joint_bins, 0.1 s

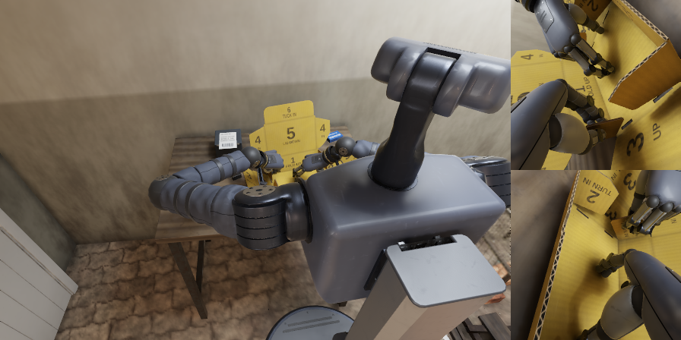R joints 47 32 -68 92 61 -48 -30, 528 -42 15, 22 -3 -98, 22 97 2, 92, tips 9 -7 124, 20 101 124, 6 99 125, -10 41 64, -22 40 58. L joints 60 45 -85 101 52 -33 -25, 559 113 57, 50 8 -86, -16 99 0, 0, tips 13 -40 124, 24 -51 124, 7 -52 124, -10 -42 56, -22 -41 51. Torso joints 772. Base. Camera -277 274 873, 72 -9 -69, -16 -99 -4

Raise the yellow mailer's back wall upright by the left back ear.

128 128 128 128 128 128 128 204 128 128 128 128 128 128 128 128 128 128 128 128 128 128 128 126 128 129 129 123 129 130 0 128 128 128 128 128 128 128 128 128 128 128 128 128 128 128 128 128 128 128
